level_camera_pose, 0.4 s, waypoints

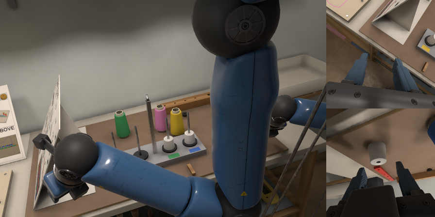R 281 621 840, -7 78 62, -99 0 -10, 62. L -279 482 489, -43 79 45, 72 0 69, 52. Base. Camera 694, -5 51 86, 99 10 0
R570655460493578562401500490062 L430621372457579545572500569052 B500500500

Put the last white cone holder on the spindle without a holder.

R571662461493579561401499489062
